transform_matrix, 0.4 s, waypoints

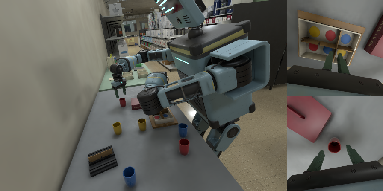R 499 -315 104, 0 1 -100, 71 70 0, 68. L 229 -101 67, 0 0 -100, 0 -100 0, 16. Base. Camera 434 695 546, -10 -90 -43, -98 16 -10
right matrix: -0.705 0.709 0.001 0.499 0.709 0.705 0.006 -0.315 0.004 0.005 -1.000 0.104; gripper: 0.068
left matrix: 1.000 -0.005 0.003 0.229 -0.005 -1.000 -0.005 -0.101 0.003 0.005 -1.000 0.067; gripper: 0.016
base: 0.000 0.000 0.000

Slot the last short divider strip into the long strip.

left matrix: 1.000 0.027 0.005 0.277 0.027 -1.000 0.003 -0.063 0.005 -0.002 -1.000 0.104; gripper: 0.024
